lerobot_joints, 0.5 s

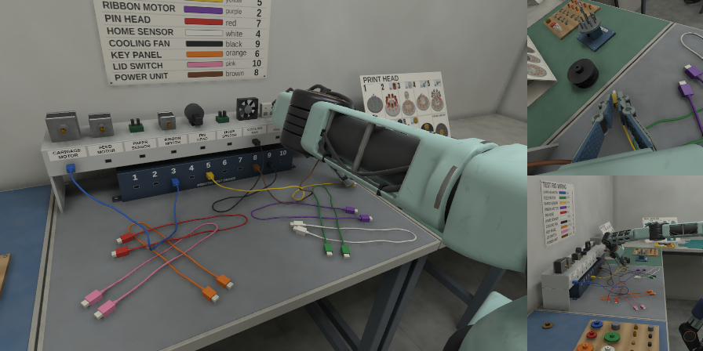R joints 10 95 -74 34 35 78 102, 526 -453 829, -43 -52 -73, -72 70 -7, 11. Torso joints 371. Base. Camera 86 258 1263, 66 -58 -49, -63 -77 6
{"j1.pos": 10.0, "j2.pos": 94.7, "j3.pos": -73.7, "j4.pos": 34.3, "j5.pos": 35.2, "j6.pos": 77.8, "j7.pos": 102.1, "grip.pos": 8, "t1.pos": 371.1, "forward.pos": 0.0, "left.pos": 0.0, "turn_left.pos": 0.0}

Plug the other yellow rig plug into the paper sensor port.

{"j1.pos": 8.9, "j2.pos": 93.3, "j3.pos": -73.7, "j4.pos": 36.2, "j5.pos": 34.8, "j6.pos": 77.9, "j7.pos": 101.1, "grip.pos": 0, "t1.pos": 371.1, "forward.pos": -0.1, "left.pos": 0.0, "turn_left.pos": 0.0}
